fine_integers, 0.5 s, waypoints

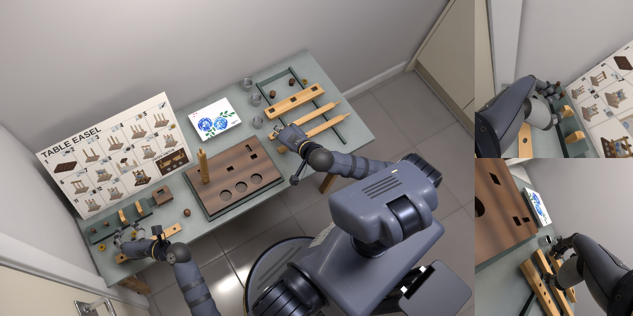R 448 -218 80, 32 -35 -88, 94 20 26, 36, tips 15 21 124, 24 72 125, 6 72 125, -10 40 66, -22 39 60. L 557 375 85, 83 -18 -53, -21 -98 0, 26, tips 15 -27 124, 24 -67 125, 6 -67 125, -10 -40 66, -21 -39 60. Base. Camera 105 339 1405, 28 -27 -92, -67 -74 1
44765,-21824,8020,17250,20177,-777,3557,1505,2130,12417,2358,7176,12509,638,7198,12531,-987,4009,6615,-2159,3917,5981,55706,37530,8511,26481,-2788,14675,2580,1489,-2651,12419,2376,-6749,12521,601,-6714,12549,-976,-3999,6585,-2141,-3902,5958,0,0,0

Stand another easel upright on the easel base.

41258,-33555,6742,24469,19681,-20,3587,1521,2138,12419,2354,7135,12505,636,7216,12537,-995,4014,6554,-2130,3884,5955,55699,37529,8524,26487,-2788,14673,2557,1512,-2671,12422,2380,-6764,12524,678,-6738,12523,-1060,-4009,6630,-2109,-3902,6032,0,0,0
